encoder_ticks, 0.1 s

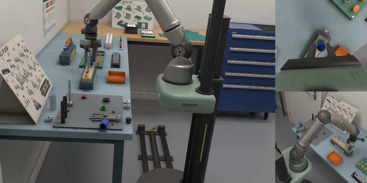R joints 16 30 -8 105 5 45 24, 505 -193 87, 0 0 -100, -78 -63 0, 36. Torso joints 544. Base. Camera 348 1527 598, -7 -93 -37, -100 4 7
2232,2390,1958,3243,2108,2564,2324,36,544,0,0,2048

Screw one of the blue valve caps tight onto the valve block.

2251,2388,1983,3243,2091,2563,2230,36,544,0,0,2048
